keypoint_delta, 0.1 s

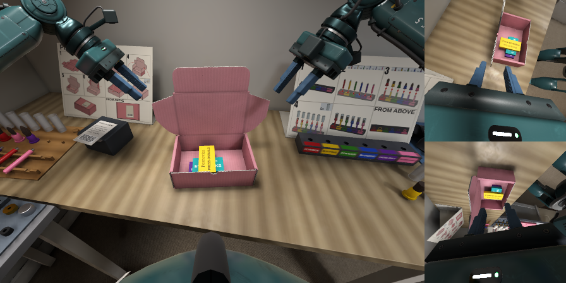R 177 189 384, -51 86 -10, 37 11 -92, 41. L -192 199 421, 61 79 5, 5 2 -100, 40. Base. Head 0 42. Camera 1216, 0 67 74, 100 0 0

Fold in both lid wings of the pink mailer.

R511506520497494513480490507 L500500500
